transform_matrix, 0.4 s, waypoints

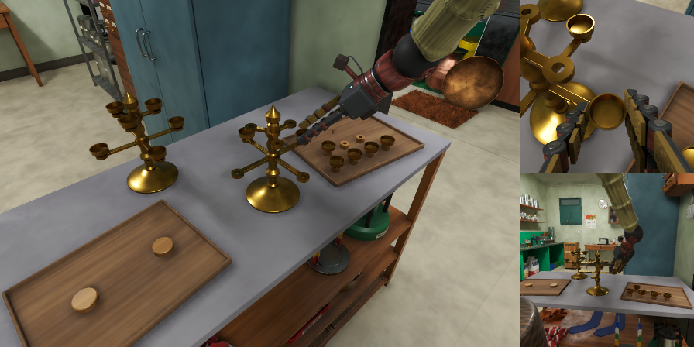R 674 -282 948, 61 31 -73, 46 -89 0, 39. Camera 260 232 1348, 59 -51 -63, -67 -74 -2
matrix: 0.648 0.455 0.611 0.674 0.332 -0.890 0.311 -0.282 0.685 0.001 -0.728 0.948; gripper: 0.039

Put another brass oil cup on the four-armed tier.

matrix: 0.650 0.455 0.609 0.674 0.332 -0.891 0.311 -0.281 0.684 0.000 -0.729 0.946; gripper: 0.051
